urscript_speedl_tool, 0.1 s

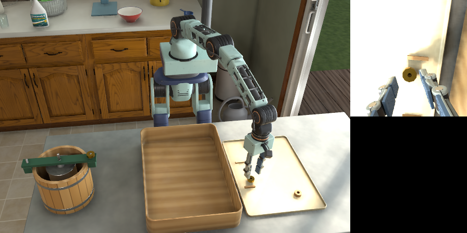R 315 1029 983, 0 100 0, -89 0 -46, 42. Base. Camera 1092, 0 61 79, 100 0 0

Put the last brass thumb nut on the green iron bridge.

speedl(in_tool([-0.005, 0.012, 0.062, 0.00, 0.00, 0.00]), a=5)
rq_move(178)
set_base([0.000, 0.000, 0.00])
